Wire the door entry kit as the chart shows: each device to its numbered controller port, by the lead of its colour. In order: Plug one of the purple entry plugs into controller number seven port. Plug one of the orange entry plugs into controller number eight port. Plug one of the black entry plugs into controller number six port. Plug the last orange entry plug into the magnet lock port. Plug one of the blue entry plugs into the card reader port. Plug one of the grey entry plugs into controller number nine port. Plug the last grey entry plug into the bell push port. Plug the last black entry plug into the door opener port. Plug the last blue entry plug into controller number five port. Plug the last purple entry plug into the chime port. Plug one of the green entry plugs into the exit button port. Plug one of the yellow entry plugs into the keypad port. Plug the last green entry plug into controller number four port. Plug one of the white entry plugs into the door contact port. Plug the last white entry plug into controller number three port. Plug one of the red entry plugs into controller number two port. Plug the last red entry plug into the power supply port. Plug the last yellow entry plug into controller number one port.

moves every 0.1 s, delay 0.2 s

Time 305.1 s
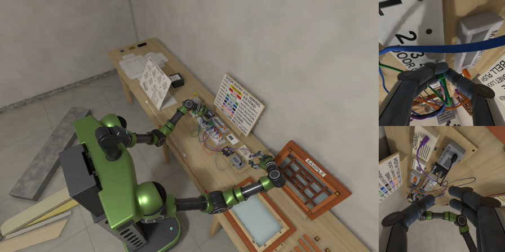C551 R597782414461572557459542419021t500480645i512519647m488519647e535782347 L538818516551577461585462537000t500511645i512502643m488490646e439803467

L500510499t500482492i500507497m500519491
L500510499t500480490i500508496m500521490
L500510499t500478488i500509495m500522489
L500509498
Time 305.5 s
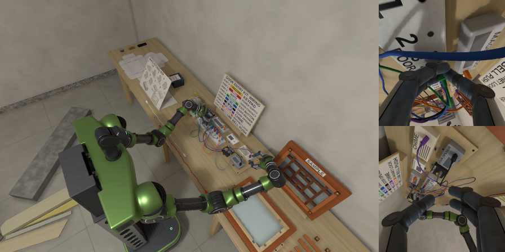C551 R597781414461572557459542419021t500480645i512519647m488519647e535782347 L538819516552577462585462537000t500511645i512504642m488490645e439803467

L499508498
hold
L500508498
L500508498
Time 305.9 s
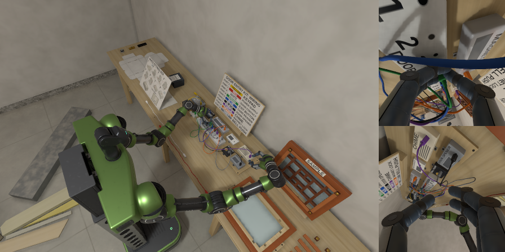C551 R597781414461572557459542419021t500480645i512519647m488519647e535782347 L538820516552576462584461537000t500511644i512505641m488490645e439803467

hold
L500504499
L499501499
L499498500
L499496500
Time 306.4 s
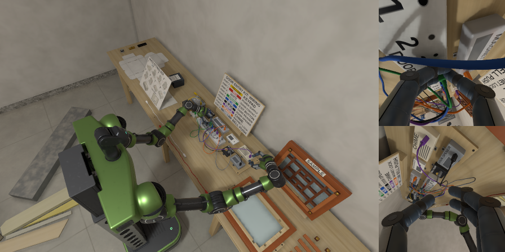C551 R597782414461572557459542419021t500480645i512519647m488519647e535782347 L538820516552576461585462537000t500510644i512505641m488490645e439803467

L499496500
hold
Lt500483492i500503498m500519492
Lm500519491
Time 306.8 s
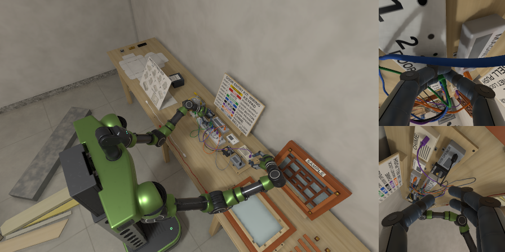C551 R597782414461572557459542419021t500480645i512519647m488519647e535782347 L538819516551577461585463537000t500510644i512505641m488489645e439803467

Lt500480490i500505497m500522490
Lt500478488i500508495m500524488
R496500498499500499500 Lt500489495i500504498m500513495
R491502495496501497500 Lt500501500i500500501m500501500
R486504492492502495500 L499498500t500502500i500498500m500499500
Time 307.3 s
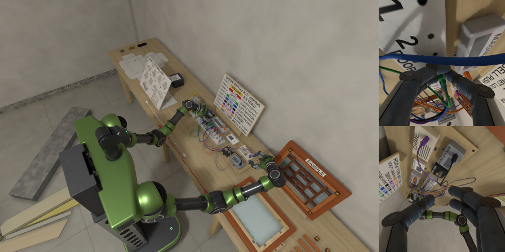C551 R597782414461572557459542419021t500480645i512519647m488519647e534782347 L538819516551577461585462537000t500510644i512505641m488489646e439803467

R482505490489503492500 L499499500t500503500i500497500m500498500
R481506490486503490500 L499501499t500503500i500496500m500497499
R479506489483503489500 Lt500507500i500486502m500493499
R479506490481504488500 L497496501i500483503m500492500
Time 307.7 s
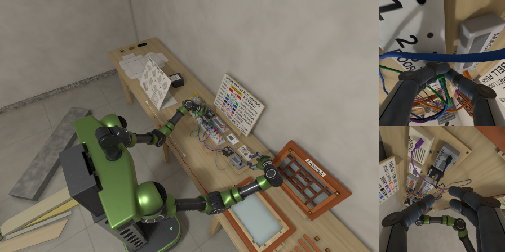C551 R593783411467579551460537417021t500480645i512519647m488519647e531788347 L538819516551577461585462537001t500513645i512503642m488486646e439803467

R479506490481504488500 L493487503i500484504m500496501
R480506490480504487500 L488478505502500501500i500490503m500500501
R481505490480504487500 L485471505505500504500t500501501i500494502
R481505491480504487500 L484469504509500508500
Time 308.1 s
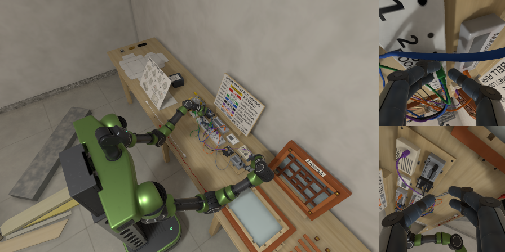C551 R587786408481592534460525412022t500480645i512519647m488519647e525793351 L537817517551577462585462537019t500519645i512486645m488479646e438803468

R482505491481505487500 L484470502513500512500
R482505492481505487500 L484474499515501514500i500499500
R483506492480504487500 L485478496517501515500
R482505492480504487500 L485481494517501516500
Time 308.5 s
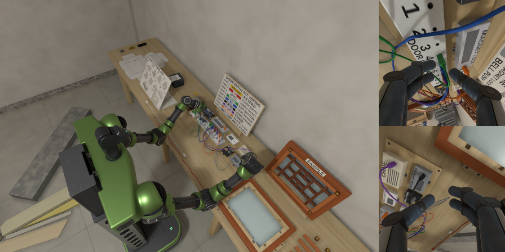C551 R581788404497599513458511410022t500480645i512519647m488519647e520797356 L531808518544585471588466533021t500520646i512482647m488481647e440801469

R482506491480504487500 L484483493518500516500
R482506491480504487500 L484486493518500516500
R482506491480505487500 L484488492518500516500
R482506492480505487500 L484490491517501517500
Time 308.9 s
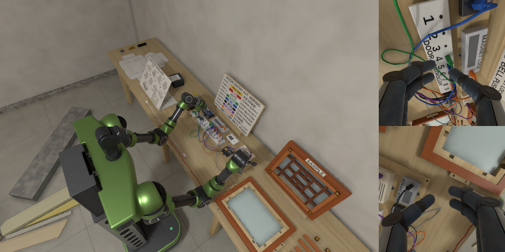C551 R576791401512599490454497411022t500480645i512519647m488519647e512801362 L526802517527596489593477527022t500520646i512481646m488481647e444800467

R482507491480505487500 L484492491517501517500
R482507491480504487500 L484494491517500517500
R481508490480504487500 L484495490518500516500
R481508490481504488500 L483495490518500516500
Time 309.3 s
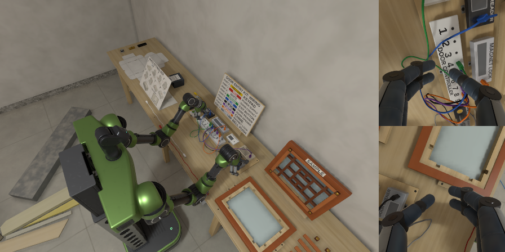C551 R571793398525591467448485416022t500480645i512519647m488519647e503805366 L520799515509599508597490523022t500520646i512481646m488481647e448800462

R481508489482504488500 L482496490518501516500
R482507490484504489500 L482497491518501516500
R483507490486503491500 L482497490518500516500
R484506491488502492500 L482497490517500516500
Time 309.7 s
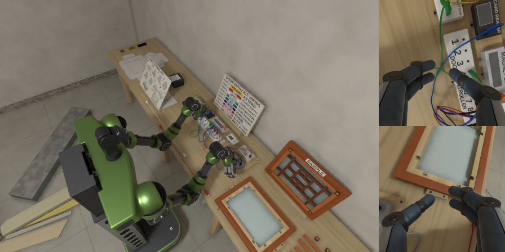C551 R565795394535578448441475423022t500480645i512519647m488519647e493811366 L514798513491595529598503522022t500520646i512481646m488481647e450803455

R485506491490502494500 L481498490517500516500
R488505493493502495500 L481497490517500516500
L480498490516500515500
L481498490514500513500
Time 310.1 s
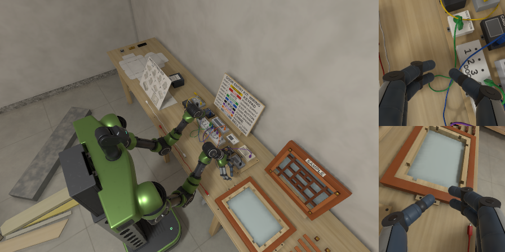C551 R560797391540566437437470429022t500480645i512519647m488519647e486814364 L508797510475585547596516523022t500520646i512481646m488481647e450806448

L482498491513500512500
L483498492511500510500
L484498493509500508500
R499499499 L487497495506500506500
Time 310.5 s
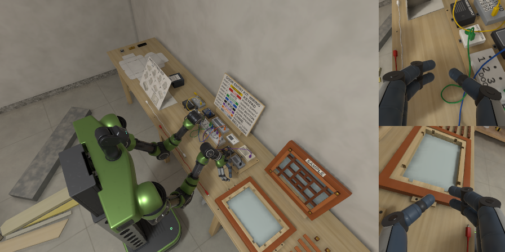C551 R559798390541564435435470430022t500480645i512519647m488519647e485815364 L502796508463571560593526526022t500520646i512481646m488481647e447810442

L492498496
hold
hold
hold
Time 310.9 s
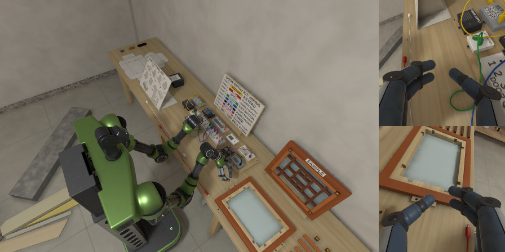C551 R559798390541564435435470430022t500480645i512519647m488519647e485815364 L498796506459564565591530528022t500520646i512481646m488481647e445812440

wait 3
R499500500
hold
hold
B501503500
B502512500
B505524500
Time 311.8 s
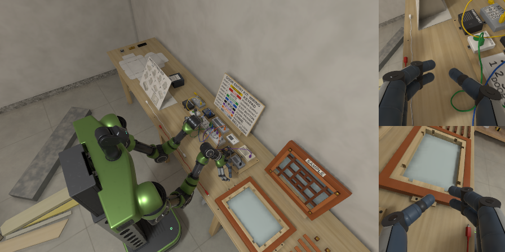C551 R559798391541564435435470430022t500480645i512519647m488519647e485815364 L498795506458564565591530528022t500520646i512481646m488481647e445812440

B508536500
B510547500
B511555499
B512559499
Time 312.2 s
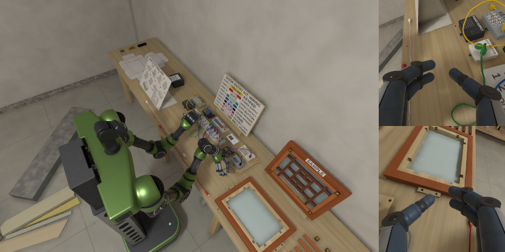C551 R554798405541565435436470430022t500480645i512519647m488519647e480815379 L492795520458564565591530528022t500520646i512481646m488481647e440812455

B512560500
B512559500
B511555500
B510549500
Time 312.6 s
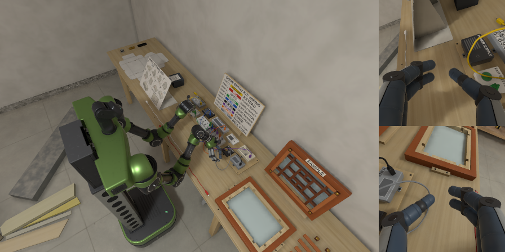C551 R544798430541564435435470430022t500480645i512519647m488519647e470815403 L483796546459564565591530528022t500520646i512481646m488481647e431812479

B508540500
B506529500
B504517500
hold
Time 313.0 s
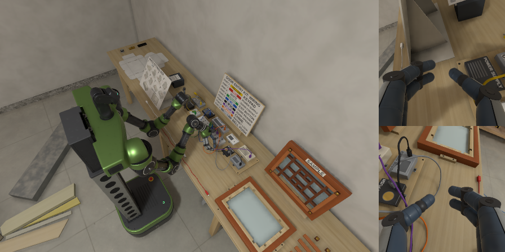C551 R537798448541564435435470430022t500480645i512519647m488519647e464815420 L476796564459565564591530528022t500520646i512481646m488481647e424812497

hold
hold
hold
hold
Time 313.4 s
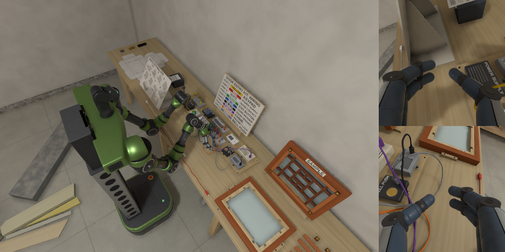C551 R537798448540564435435470430022t500480645i512519647m488519647e463815422 L476795564459564565591530528022t500520646i512481646m488481647e424812498

hold
hold
hold
R490501499 L499503499
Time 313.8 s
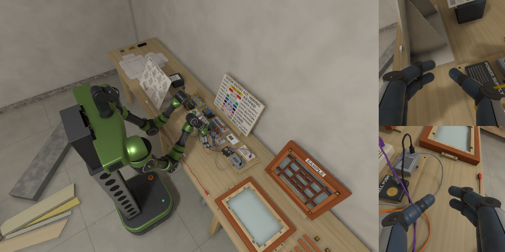C551 R537798449541564435435470430022t500480645i512519647m488519647e463815422 L476796565459564564591530528022t500520646i512481646m488481647e424812498

R479503499 L499507499
R466505500 L499507500500499499500
R456507500 L499504499
R446508500
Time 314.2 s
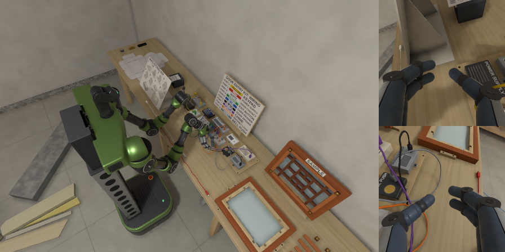C551 R531799449541564435435470430022t500480645i512519647m488519647e460816421 L476797564459564564591530528022t500520646i512481646m488481647e423812498

R440509499500500500500
R437510499
R437512499500500500500
R442516499
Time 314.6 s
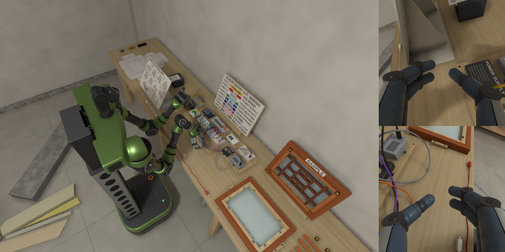C551 R513802449541564436436471429022t500480645i512519647m488519647e450821417 L476798564459565564591530529022t500520646i512481646m488481647e422813498

R449521499
R461526499
R472530499
R483529499500500501500
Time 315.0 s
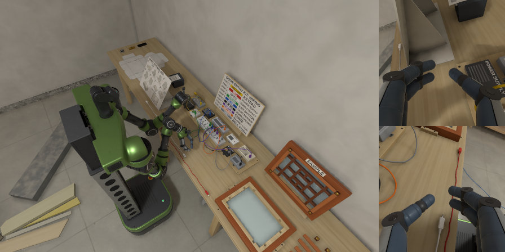C551 R495808449542564436436471429022t500480645i512519647m488519647e442824410 L476798564459565564591530529022t500520646i512481646m488481647e422813498

R491526499
R496517500
hold
hold
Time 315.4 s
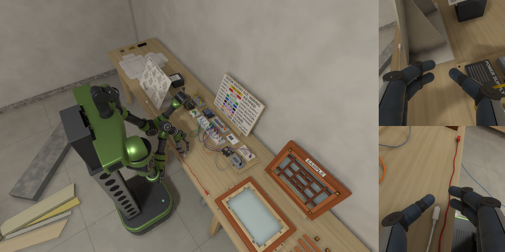C551 R491817449541564435436470429022t500480645i512519647m488519647e439825404 L476798564459565564591530529022t500520646i512481646m488481647e422813498

hold
hold
R497510503
R494521506
R492529508500499500500
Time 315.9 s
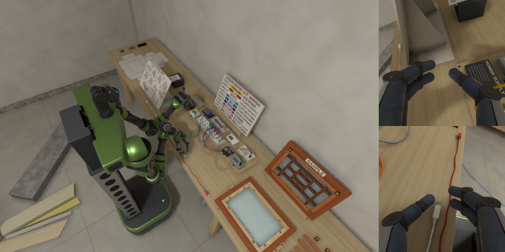C551 R491819449541565436436470429022t500480645i512519647m488519647e439826403 L476798564459565564591530529022t500520646i512481646m488481647e422813498

R493530507
R495526505
R497521502
R498514501
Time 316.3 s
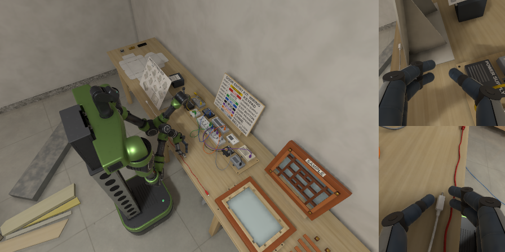C551 R489828452542564436437470429022t500480645i512519647m488519647e438826400 L476798564459565564591530529022t500520646i512481646m488481647e422813498

hold
R499503499500500500500
Rt500498501
hold
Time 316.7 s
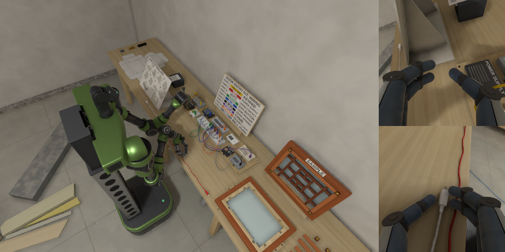C551 R488831453542564436436471429020t500482644i512519647m488519647e438826399 L476798564459565564591530529022t500520646i512481646m488481647e422813498

Rt500497502
Rt500502501i500495500m500495500
Rt500503501
R499503498t500504500i500495500m500495500
Rt500504500i500495500m500495500
Rt500504501i500495500m500495500
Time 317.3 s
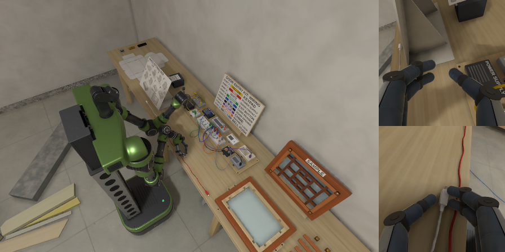C551 R488831453542564436436471429013t500485645i512515647m488515647e437826399 L476798564459565564591530529022t500520646i512481646m488481647e422813498

Ri500495500m500495500
Rt500499500i500495500m500499500
Ri500495500
Rt500505498i500497498m500495498
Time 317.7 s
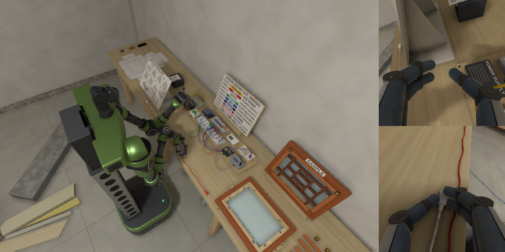C551 R488831453542564436437470429006t500488646i512509647m488513647e438826399 L476798564459565564591530529022t500520646i512481646m488481647e422813498

Rt500516493i500491495m500487495
Rt500524487i500485491m500480491
Rt500524486i500484491m500477489
R500496498t500521488i500488494m500475489 L497496497
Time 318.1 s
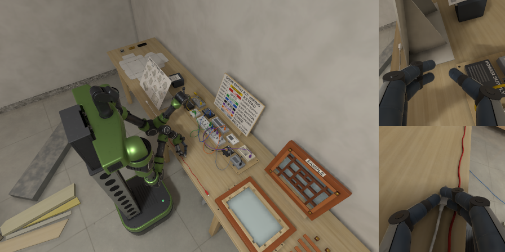C551 R488831452542564436437470429000t500492644i512502644m488513647e438826399 L476798564459565564591530529022t500520646i512481646m488481647e422813498

R500486496t500520489i500490495m500476489 L492489491
R504475491m500474488 L483482486
R509466484t500514493i500495497m500478490 L472478485
R517464473t500508497i500499500m500482493 L459477488
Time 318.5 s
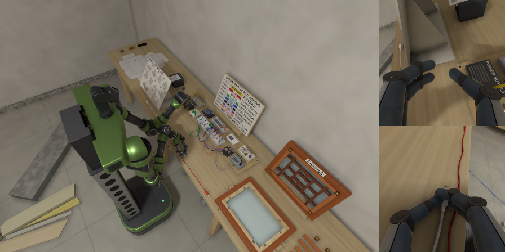C551 R489829452542564436437470429000t500494643i512499642m488514647e438826400 L475796563459565564591530529022t500520646i512481646m488481647e422813497

R525468461t500506499i500501501m500485494 L447480494
R531475451 L439484500500500501500
R534483446t500509496i500499499m500484493 L434490506
R534488446t500512494i500496498m500482493 L433495511
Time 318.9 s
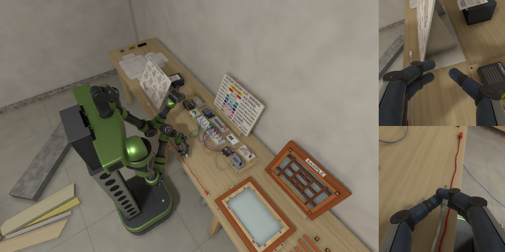C551 R495818443542565436437470429000t500492644i512500643m488514647e439827397 L461789560459565564591529528022t500520646i512481646m488481647e417816497

R533493448t500515492i500494496m500480491 L433499516
R530496453500501499500t500516492i500493496m500478490 L435502519
R526498459t500518490i500491495m500476488 L437506522
R521499466t500520489i500490495m500474487 L440508524
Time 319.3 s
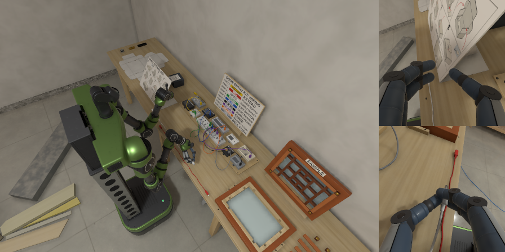C551 R506814425541565436437470429000t500493644i512499642m488514647e438827390 L439788564459565565591530528022t500520646i512481646m488481647e406820499

R518499472 L445511524
R512500479i500491495 L452511523
R507500488t500515493i500495497m500477489 L459512521
Rt500509497i500499500m500482492 L467511519
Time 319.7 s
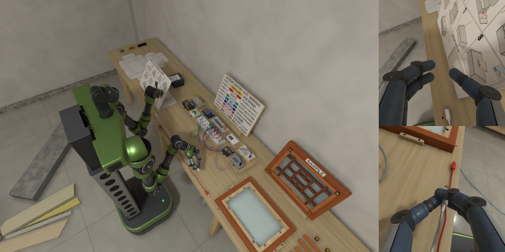C551 R514814414541565436436470429000t500493644i512498642m488514647e436827386 L419791572459565564591530528022t500520646i512481646m488481647e394823499

Rt500506498i500501501m500484493 L473510516
L481507512
L489504506
L495501502
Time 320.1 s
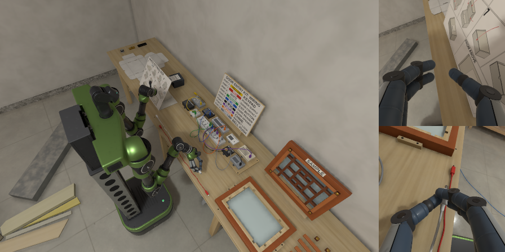C551 R515814412541564436436470429000t500492645i512499643m488514647e436828386 L408794579459564564591530528022t500520646i512481646m488481647e388825498

hold
hold
hold
R501489500501500499500 L504503492
R503478502503500497500 L510507483
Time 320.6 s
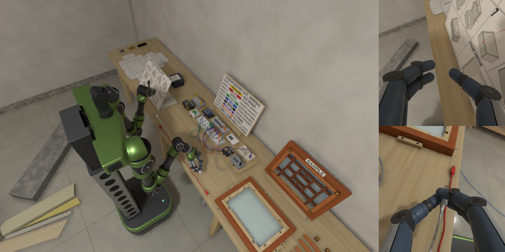C551 R515814412541564436436471429000t500492645i512500643m488513647e436828386 L406795580459564564591530528022t500520646i512481646m488481647e388825497

R508466506508500497500 L516512473
R514460512513500497500 L521516465
R523458520518499498500 L525520458
R529461527521498500500 L528523454
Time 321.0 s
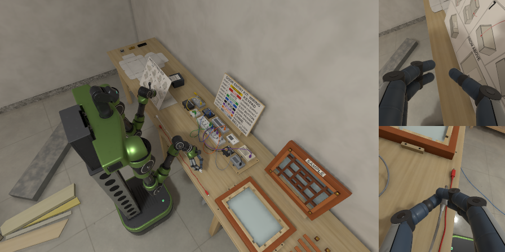C551 R517807413543567439435476428000t500492645i512500643m488513647e442827392 L410798574458564564591530528022t500520646i512481646m488481647e386826491

R534466531523498502500 L527524454501500500500
R536472533524497504500 L525524458
R536478534524497505500 L519526467
R535482534523496506500t500510495i500498498m500482492 L514528477
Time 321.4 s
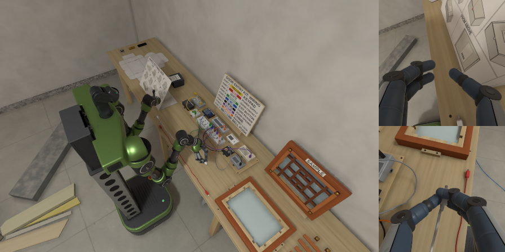C551 R527795423544579458436494423000t500492645i512500643m488513647e459822405 L419806560458564565591530529022t500520646i512481646m488481647e379827481

R535485534523496507500t500513494i500496497m500480491 L507528486
R534488533523496508500t500515493i500494497m500478490 L503526492
R533491532523496509500t500517491i500493496m500476488 L501517496
R533493531523496510500t500519490i500491495m500474487
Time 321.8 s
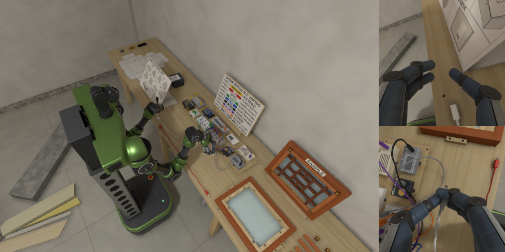C551 R539789435538591482439510421000t500492644i512499642m488513647e474815409 L424815552458563565591530529022t500520646i512481646m488481647e372827476

R533494530523496510500t500520489i500491495m500473486
R534495530522497511500i500491495
R535495529522497511500 L499500500
R536496529522496512500
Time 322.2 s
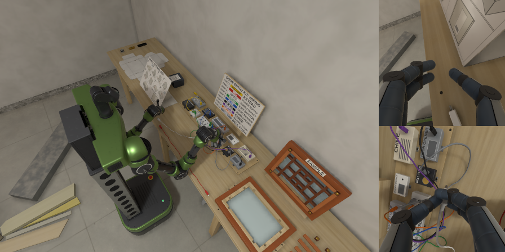C551 R550787447528596507441523423000t500493644i512497642m488513647e484810408 L424818551458564565591530529022t500520646i512481646m488481647e371827475

R539496529522496512500
R542497529521496513500
R543499529520496514500
R543502529519497515500
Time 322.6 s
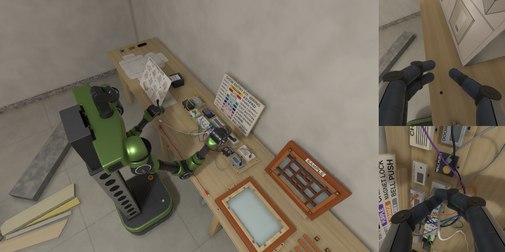C551 R562786457513594531440533427000t500493644i512497642m488513647e493803407 L424818552458564565591530529022t500520646i512481646m488481647e370827475

R542508529518498517500
R541515527516500518500
R535524524513501518500
R528532520509501517500
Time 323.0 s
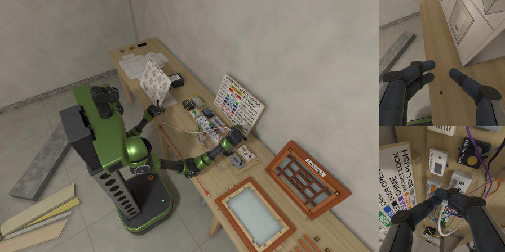C551 R577787467494586551436536432000t500493644i512497642m488513647e503794406 L424818551458564565591530529022t500520646i512481646m488481647e370827475

R519537515505502515500
R512539511501502513500t500519490m500472485
R505536506499502510500
R501531503499501507500
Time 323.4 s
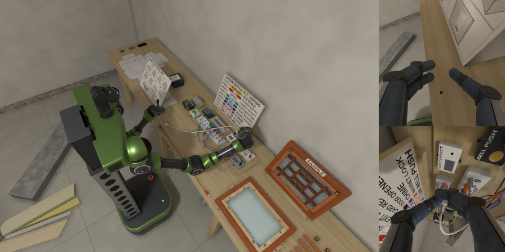C551 R586796474478578559429529436000t500493644i512497642m488513647e508788407 L424818551458564565591530529022t500520646i512481646m488481647e370827475

R500520501499501504500t500517491i500493496m500474486
Rt500511496i500498499m500478490
Rt500505498i500502501m500482492
hold
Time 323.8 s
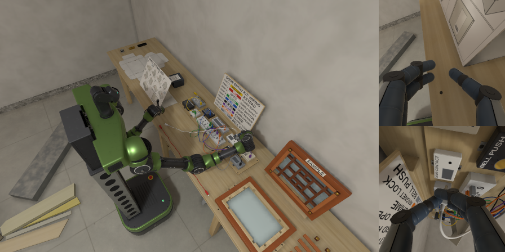C551 R587806475473576558426522436000t500493644i512497642m488513647e509787407 L424818551458564565591530529022t500520646i512481646m488481647e370827475

Rt500507497m500483492
hold
hold
hold
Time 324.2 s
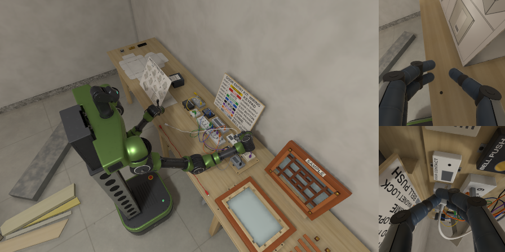C551 R587806475473577558426522437000t500491645i512499643m488512646e509787407 L424818551458564565591530529022t500520646i512481646m488481647e370827475

R499498500
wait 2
R497505500501500499500
R496512500501500497500
R496518500502500496500
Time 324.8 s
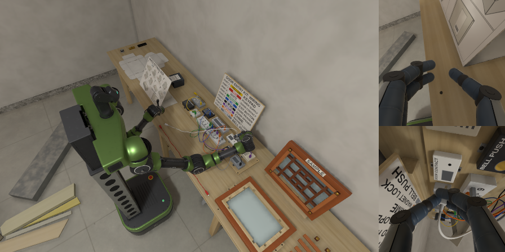C551 R587807475473577558426522437000t500491645i512499643m488512646e508787407 L424818551458564565591530529022t500520646i512481646m488481647e370827475

R497521501502500495500
R498520500502500496500
R498517500501500496500
R498511500
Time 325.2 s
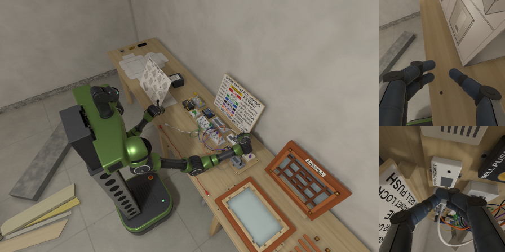C551 R586813476476577560427527437000t500491645i512499643m488512646e505792406 L424818551458564565591530529022t500520646i512481646m488481647e370827475

hold
hold
hold
hold
